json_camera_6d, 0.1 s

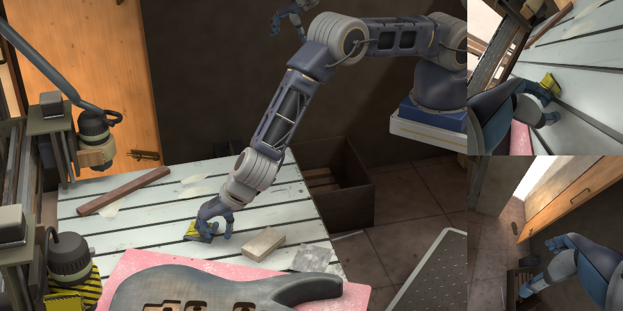R 149 -323 2113, 7 83 55, -82 -27 51, 81, tips 13 -10 103, 18 89 104, 3 90 105, -11 90 102. L -36 174 1726, 11 83 54, 97 3 -24, 27, tips 13 -19 104, 20 -58 105, 6 -59 105, -8 -34 55. Camera 1914, -7 -83 -55
{"right": {"position": [0.149, -0.323, 2.113], "rotation": [-0.572, 0.491, -0.657, -0.817, -0.269, 0.510], "gripper": 0.081, "thumb": [0.013, -0.010, 0.103], "index": [0.018, 0.089, 0.104], "middle": [0.003, 0.090, 0.105], "ring": [-0.011, 0.090, 0.102]}, "left": {"position": [-0.036, 0.174, 1.726], "rotation": [0.221, -0.552, 0.804, 0.970, 0.034, -0.243], "gripper": 0.027, "thumb": [0.013, -0.019, 0.104], "index": [0.020, -0.058, 0.105], "middle": [0.006, -0.059, 0.105], "ring": [-0.008, -0.034, 0.055]}}

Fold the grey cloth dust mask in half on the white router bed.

{"right": {"position": [0.149, -0.323, 2.113], "rotation": [-0.572, 0.490, -0.657, -0.817, -0.270, 0.510], "gripper": 0.081, "thumb": [0.013, -0.010, 0.103], "index": [0.018, 0.089, 0.104], "middle": [0.003, 0.090, 0.105], "ring": [-0.011, 0.090, 0.102]}, "left": {"position": [-0.035, 0.164, 1.722], "rotation": [0.221, -0.556, 0.801, 0.968, 0.025, -0.250], "gripper": 0.035, "thumb": [0.013, -0.016, 0.104], "index": [0.021, -0.066, 0.106], "middle": [0.006, -0.066, 0.107], "ring": [-0.008, -0.034, 0.055]}}
